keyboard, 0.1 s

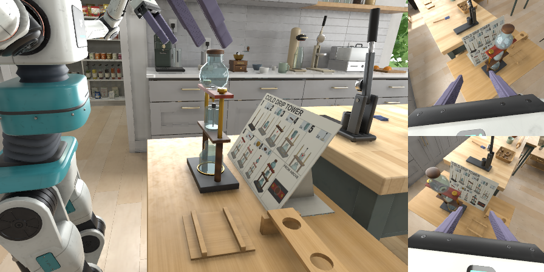R 14 -5 551, 51 79 35, 56 0 -83, 80. L -129 -4 1011, 60 79 -15, -25 0 -97, 80. Base. Camera 448, 1 35 94, 100 -3 0

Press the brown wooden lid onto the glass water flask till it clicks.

esc
